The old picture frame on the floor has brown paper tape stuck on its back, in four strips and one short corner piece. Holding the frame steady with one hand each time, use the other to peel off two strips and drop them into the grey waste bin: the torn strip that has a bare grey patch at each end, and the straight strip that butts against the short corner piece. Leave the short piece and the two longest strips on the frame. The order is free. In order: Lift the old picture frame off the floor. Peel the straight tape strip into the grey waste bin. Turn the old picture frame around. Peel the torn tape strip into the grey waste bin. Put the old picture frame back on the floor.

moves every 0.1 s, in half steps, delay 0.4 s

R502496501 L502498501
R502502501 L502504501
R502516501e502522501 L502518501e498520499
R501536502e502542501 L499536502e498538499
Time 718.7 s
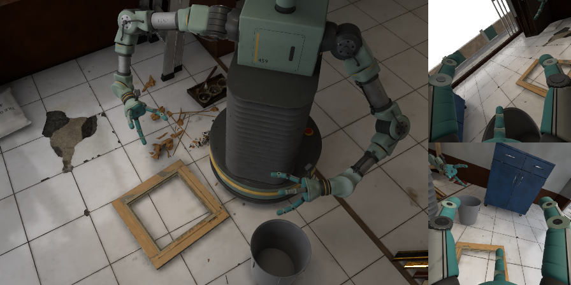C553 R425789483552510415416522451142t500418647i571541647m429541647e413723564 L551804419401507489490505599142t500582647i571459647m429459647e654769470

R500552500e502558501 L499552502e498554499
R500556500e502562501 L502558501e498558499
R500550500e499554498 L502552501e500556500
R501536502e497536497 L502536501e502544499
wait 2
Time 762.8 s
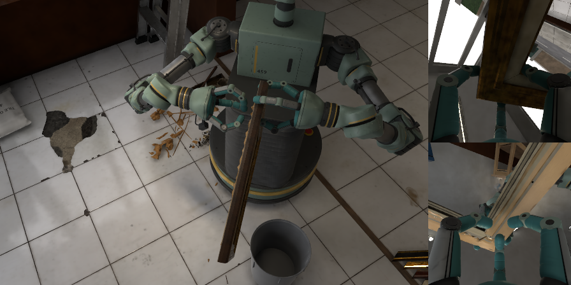C553 R515687416597502475524463590029t500478632i520512632m480511632e431734474 L522670410403498525488590459076t500549646i538478647m459481647e628716420

R508498500t500500501i500500501m500500501
R517498499t500500501i502501502m498501502
R524498497m497502502
R524496497t500499501
R517496499
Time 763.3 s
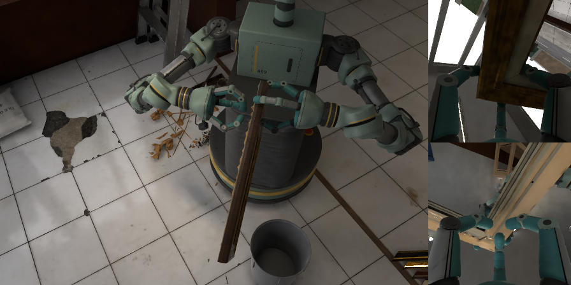C553 R515687416597502475524463590021t500480631i516509631m484509631e431734474 L522670410403498525488590459076t500549646i538478647m459481647e628716420

hold
hold
hold
R504498501499494498500
R507500498499490498500t500501500i499500500
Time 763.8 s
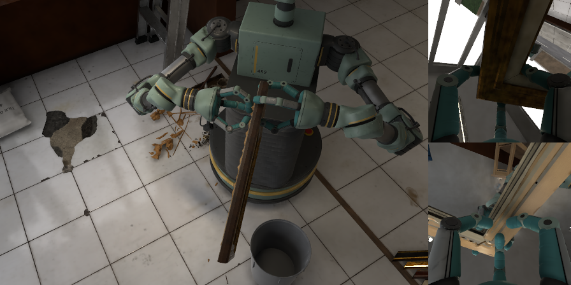C553 R518687415597502475524463590026t500479633i518510633m482511632e432733472 L522670410403498525488590459076t500549646i538478647m459481647e628716420

R509500498499488496500t500503499i496498498m503498498
R507500498499490498500t500502500i498499500m502499500
R505496504499494498500t500503499i496498498m504498498
R504494507t500502501i498499501m502499501
R503494511500504500500t500501500i498499500m501499500
R503494509499506502500t500503498i496497498m504498498
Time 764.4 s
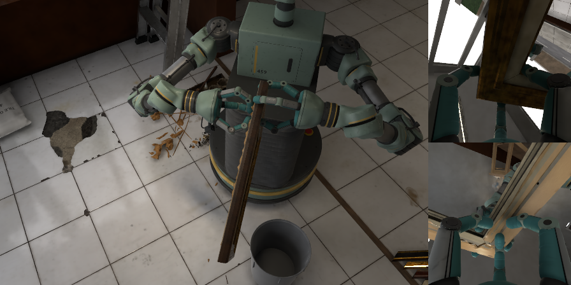C553 R519687415598500479519463591023t500480632i517510632m483510632e435735470 L522670410403498525488590459076t500549646i538478647m459481647e628716420

R502496507501508504500t500500499i500500501m500500501
R503496503501508504500t500502499i497498499m503498499
R502498501t500502502i499500502m501500502
R501500498499506502500t500504502i496498501m503498501
R501500498t500504501m503498501
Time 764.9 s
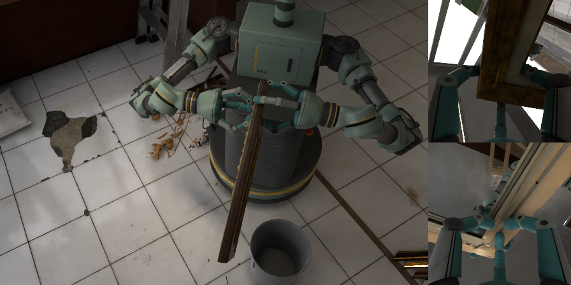C553 R520686415598500479519464591016t500483631i513507631m486508631e434734470 L522670410403498525488591459076t500549646i538478647m459481647e628716420

R502500499t500505500i496497500m504498500
Rt500505500i495497500m504498500
R504498499t500505500i495497500m504498500
Rt500505500i495497500m504497500
Rt500506499i495497499m504497500 Li456526476m548523475
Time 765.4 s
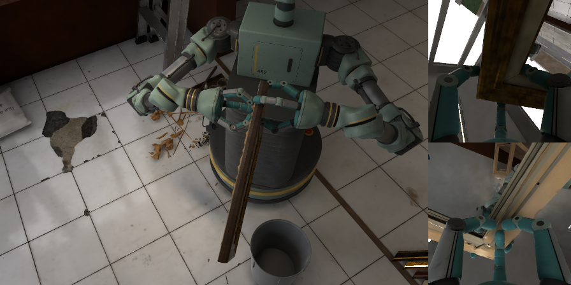C553 R520687415597502475524464590009t500486633i510506633m489506633e433733471 L522670410403498525488591459076t500549646i537478647m459481647e628716420

Rt500506499i494497499m505497500 L499496504
Rt500507499i498499498m506497499
Rt500502499m506497499
Rt500505496i493496495m506497496
Rt500508493i489493492m509494492
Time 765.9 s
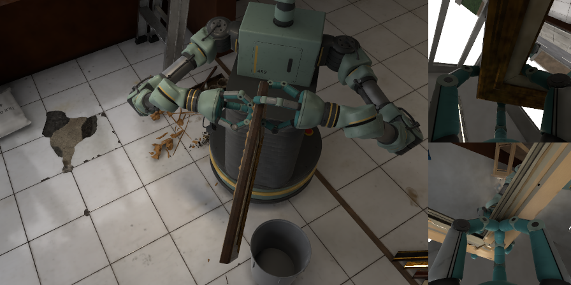C553 R520687414597502475524464590000t500492634i506503634m493504634e433733471 L522670409403498525488591459076t500549646i537478647m459481647e628716420

Rt500512491i485491488m513492488
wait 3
Rt500516487i479488481m518489482
Rt500522480i473484469m525485471
R499498504t500522479i472484468m526485469
R496496507t500522479
R491496508
R491496510i472483468
R489496509
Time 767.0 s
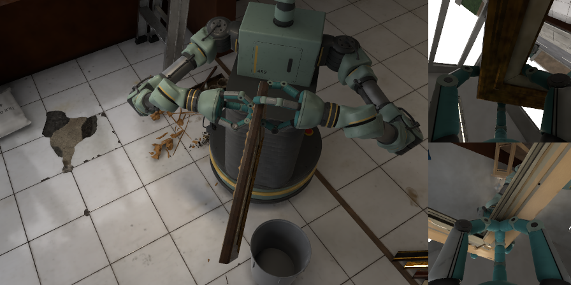C553 R520687414597502475524464590000t500494634i506504634m496503634e433733471 L522671410403499525488590459076t500549646i537478646m459481647e628716420

R489496509
hold
L504494501496498501500
hold
hold
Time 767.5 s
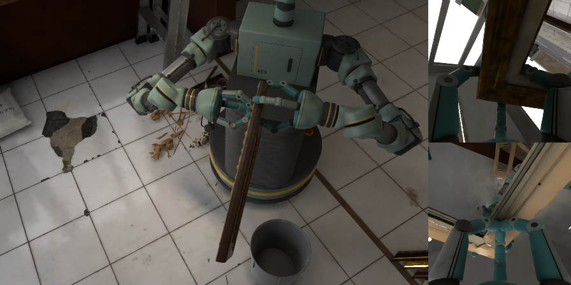C553 R519687415597502475524464590000t500494634i506504634m496503634e432733472 L522671410403498525488591460076t500549646i537477646m459481647e627716420

hold
R494496506
R489494509
R486492512
R484490512
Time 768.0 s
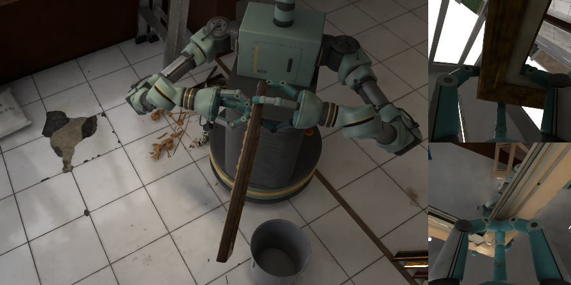C553 R518687415597502475524464590000t500494634i506504634m496503634e432733472 L522671410403498524488591460076t500549646i537477646m459481647e628716420

R481490513
R480490511
R483492509
hold
hold
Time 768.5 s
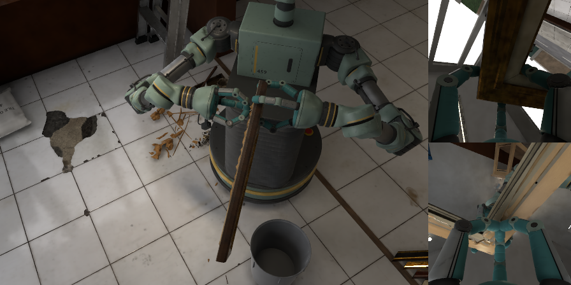C553 R516686417597502475524464590000t500494634i506504634m496503634e431733473 L521670410403497524487591460076t500549646i537477647m458481647e627716420

hold
R489500509
R484506512
R481512515
R478516516
R476518516t500523478
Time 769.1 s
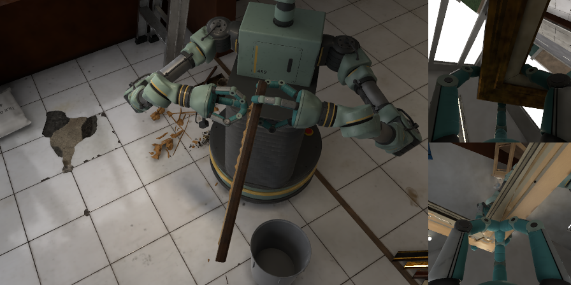C553 R515686417597502475524464590000t500493635i506504635m496503634e430733474 L521670410403496524486591460076t500550646i536477647m458482647e627717420

R476518518m526485469
R480516517t500522479
R485512514
R489508509
R494504505t500506495i492496494m507496494
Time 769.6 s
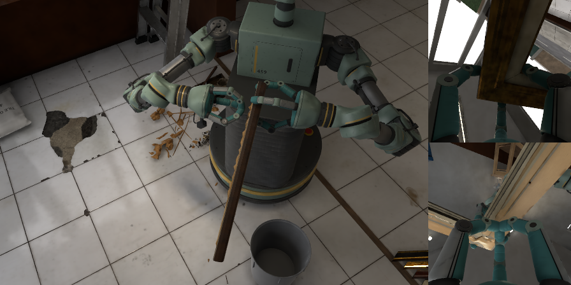C553 R512689419597502475524464590000t500494634i505502634m495503634e428736478 L522670410403497524487591460076t500550646i537479646m459482646e628716420

hold
Rt500508494i491495492m509495492
Rt500513490i485491486m515491487
Rt500512491i487492488m513492489
Rt500509493i490494491m510494491
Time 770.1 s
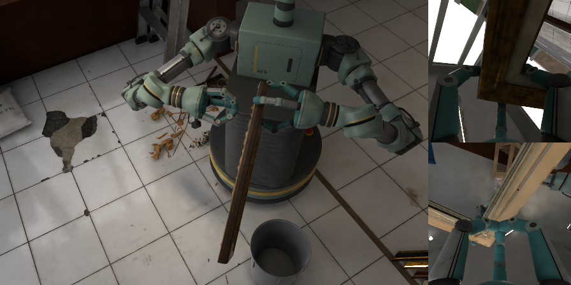C553 R509691421597502475524464590000t500493635i505503634m495503634e426738480 L522670410403498524488591459076t500550646i537478646m459482646e628716420

Rt500505495i494496494m506496494
Rt500503497i498498497m502498497
Ri497497497m502497497
R504494501t500502497i498498497m502498497
R505490497t500495498i504502498m495502499
R509486492t500485499i514507499m486507500
R510484488t500481501i517509500m482509500
R512482487t500485500m486508501
R512482487
R512480487t500498499i502502500m498502500
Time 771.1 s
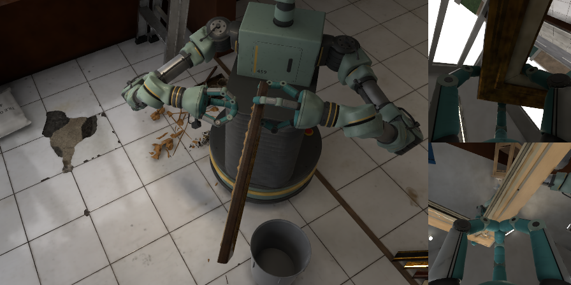C553 R509690421597502475524464590003t500490632i508504632m492504632e427737480 L522670410403498524488591459076t500550646i537478646m459482646e628716420

R512482487
R512484489t500501500
R508488494
Rt500501500i499500500m501500500
Rt500501500
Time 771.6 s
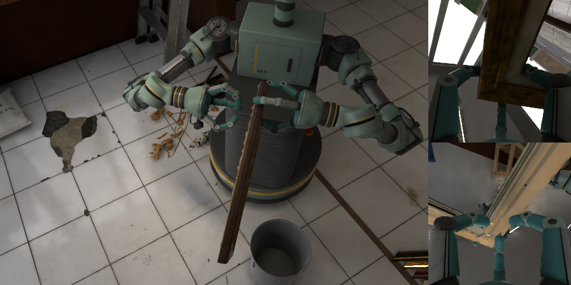C553 R511688418597502475524464590038t500473632i524513633m477513633e429734476 L522670410403498524488591459076t500550646i537478646m459482646e628716420

hold
hold
R506494500501494498500
R513490500501486496500
R517488499500480494500
R520488498500476492500
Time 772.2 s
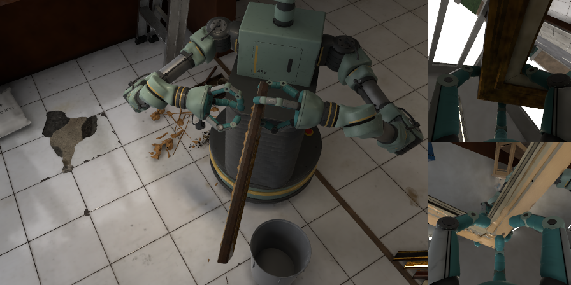C553 R512686416597502475524464590036t500474632i523513633m478513632e430733475 L522670410403498524488591459076t500550646i537478646m459482646e628716420

R520488498500476492500
R519488499500478492500
R515490500500484494500
hold
hold
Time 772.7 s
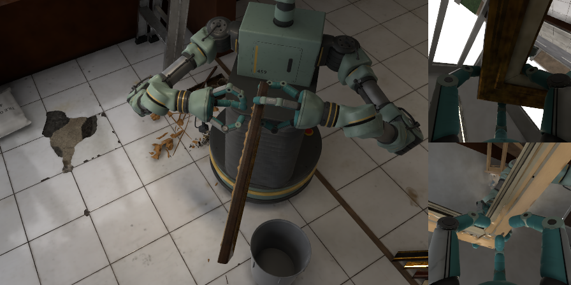C553 R515685416599498487511463592036t500474632i522513633m478513632e435733470 L522671410403498524488591459076t500550646i537478646m459482646e628716420

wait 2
R507498504499504502500i499499500m501499500
R515500507501508504500t500503499i495497498m504497498
R517500507500512506500t500499500i499500500m501500500
R514498508500512506500t500503499i496498498m504498498
R510494509501512504500t500502501i499499501m502499501
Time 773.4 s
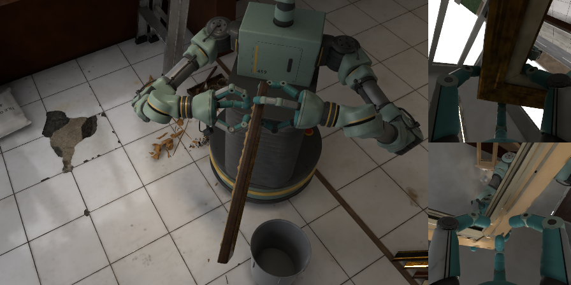C553 R517684416600495494504462593036t500474632i522513633m478513632e438734467 L522670410403498524488591459076t500550646i537478646m459482646e628716420

R507494511501512504500t500501500i498499500m502499500
R507494511501512504500t500503499i495497498m505497498
R505494510499512504500t500499500i500500501m500500501
R503494509501512504500t500503499i497498499m503498499
R503494509501512504500t500502501i500500502m500500502
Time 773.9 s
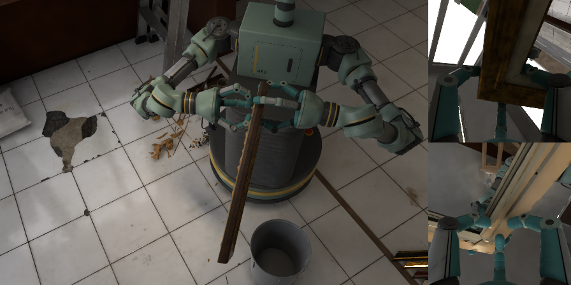C553 R520684416599499487512462592028t500477632i519511632m481511632e436732469 L522670410403498524488591459076t500550646i537478646m459482646e628716420

Rt500502499i498499499m502499499
Rt500505498i494497497m506497497
Rt500501500i499500500m501500500
Rt500504499i496498499m503498499
Rt500501501i504502502m496502502
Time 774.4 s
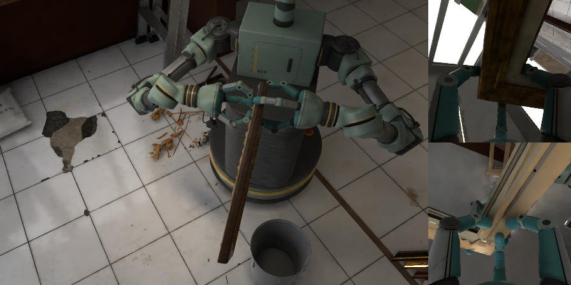C553 R520683417598502478521462590023t500478632i516509632m484509632e433731471 L522670410403498524488591459076t500550646i537478646m459482646e628716420

Rm497502502
Ri504502502
R500498500
R499500498500498500500
R498500493501496498500t500497500i502501500m498501500
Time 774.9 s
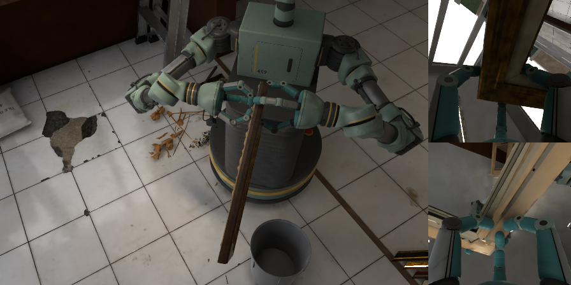C553 R520683418597502477522462590018t500481632i514508631m486508631e432730471 L522671410403498524488591459076t500550646i537478646m458482646e628716420

R497498489
R496494486499496498500m498501500
R496494484
R497494489
hold
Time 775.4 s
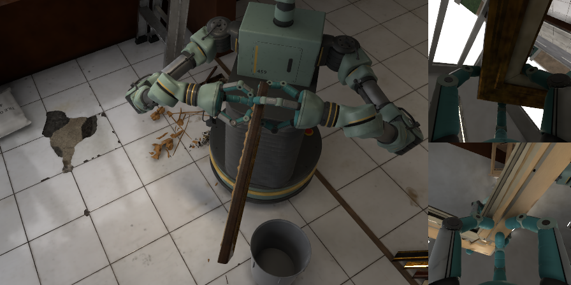C553 R520683417598502479520462590024t500480632i517510633m483510632e433731470 L522670410403498524488591459076t500550646i537478646m458482646e628716420

hold
hold
hold
R502500507500496500500
R502502513499494498500
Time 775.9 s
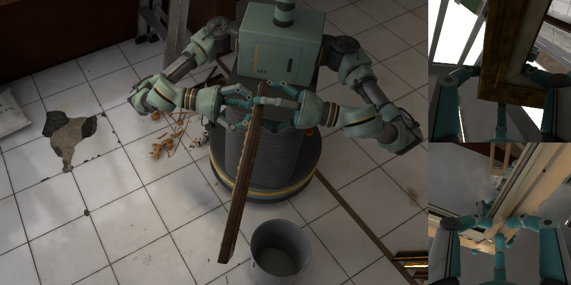C553 R519683414598501480519462591027t500478632i518510632m482511633e434730469 L522670410403498524488591459076t500550646i537478646m458482646e628716420

R506504516499494498500
R507504517
R508500515500498500500
R507498512
R505496510
R503494509t500500501
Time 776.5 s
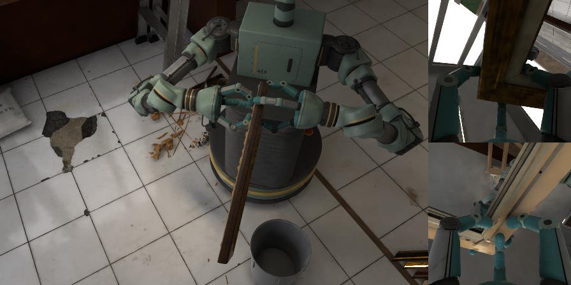C553 R520684416598500483516463591027t500478632i518510632m482511633e435732469 L522671410403498524488591459076t500550646i537478646m458482646e628716420

R503494509
R503494509t500501501
R503494509t500501500
R503494509
hold
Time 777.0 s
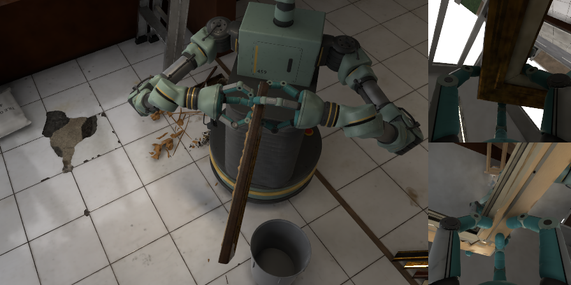C553 R521684418599500483516462591027t500478633i518510632m482511633e434732470 L522670410403498524488591459076t500550646i537478646m458482646e628716420

Rt500502499
hold
hold
R502500501i498499499m502499499
R501504496499504502500t500505497i495497497m505497497
R500506494499506502500t500508496i491495495m509495495
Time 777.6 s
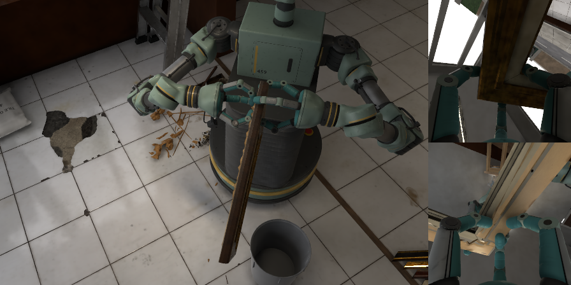C553 R521683418599500483516462591027t500478633i518510632m482511633e434732470 L522670410403498524488591460076t500550646i536478646m458482646e628716420

R500504492501510504500m508495495
R500502494501510504500t500508496i492495495m508495495
R500502494501510504500t500500502i502501504m498501504
R500502494501508502500t500501503i501501505m499501505
R498502493t500502503i501501505m499500505
R500500494t500504501i498499502m502499502
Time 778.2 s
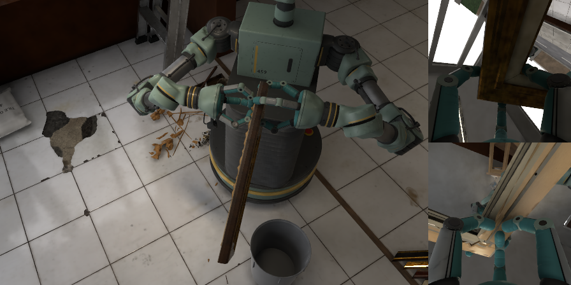C553 R521684417598502479520462590009t500485630i509505627m491506627e433731470 L522671410403498524488591460076t500550646i536478646m458482646e628716420

R500500494t500505501i496498501m503498501
Rt500505500i496498500m504498500
Rt500505500i496497500m504497500
R502498501t500505500i495497500m504497500
Rt500505500i496497500m504497500
